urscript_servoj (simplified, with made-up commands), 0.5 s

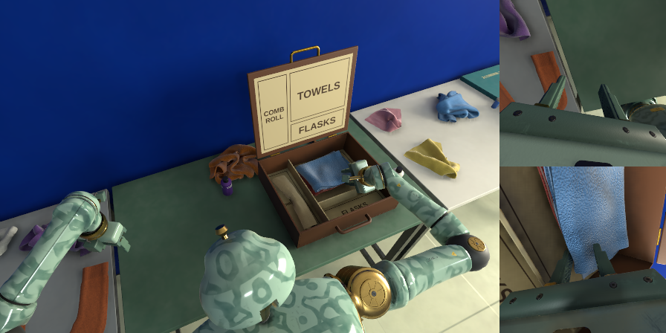R joints 135 100 -118 111 -120 59 -91, 534 -526 48, 65 0 -76, 76 0 65, 37. L joints 126 60 -80 110 154 -136 74, 503 297 193, 9 0 -100, -49 -87 -5, 59. Torso joints 156. Base. Camera 17 48 924, 62 -22 -75, -38 -93 -5
right: servoj([2.3540, 1.7526, -2.0513, 1.9290, -2.0995, 1.0361, -1.5897])
right: rq_move(169)
left: servoj([2.1996, 1.0419, -1.4013, 1.9135, 2.6964, -2.3766, 1.2953])
left: rq_move(118)
set_torso([0.156])
set_base([0.000, 0.000, 0.0000])

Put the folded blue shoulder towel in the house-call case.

right: servoj([2.4243, 1.7969, -2.0961, 1.9552, -2.1145, 1.0094, -1.5892])
right: rq_move(192)
left: servoj([2.1964, 1.0419, -1.4006, 1.9135, 2.6936, -2.3751, 1.2939])
set_base([0.000, 0.000, -0.0001])
